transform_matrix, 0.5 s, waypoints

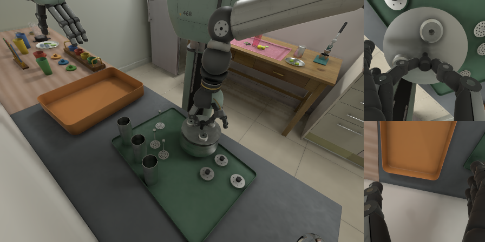R 436 -389 337, 0 0 -100, 0 100 0, 126, tips 0 -75 145, 23 74 147, 0 74 147, -23 74 147. L 420 134 136, 0 1 -100, 50 -86 -1, 13, tips 0 17 144, 23 -78 145, 0 -14 146, -23 -78 145. Base. Camera 852 188 560, -67 -21 -71, -36 93 7
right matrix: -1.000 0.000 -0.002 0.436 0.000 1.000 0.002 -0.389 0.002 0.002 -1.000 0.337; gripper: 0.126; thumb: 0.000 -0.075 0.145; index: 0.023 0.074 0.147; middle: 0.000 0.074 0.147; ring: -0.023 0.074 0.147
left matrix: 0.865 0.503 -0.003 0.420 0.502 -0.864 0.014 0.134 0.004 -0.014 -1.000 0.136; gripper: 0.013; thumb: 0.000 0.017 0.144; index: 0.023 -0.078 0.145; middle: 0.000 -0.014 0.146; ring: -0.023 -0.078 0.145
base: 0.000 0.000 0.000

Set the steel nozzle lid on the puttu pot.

left matrix: 0.865 0.502 -0.001 0.420 0.502 -0.865 0.014 0.134 0.006 -0.012 -1.000 0.123; gripper: 0.000; thumb: 0.000 0.007 0.140; middle: 0.000 0.002 0.139
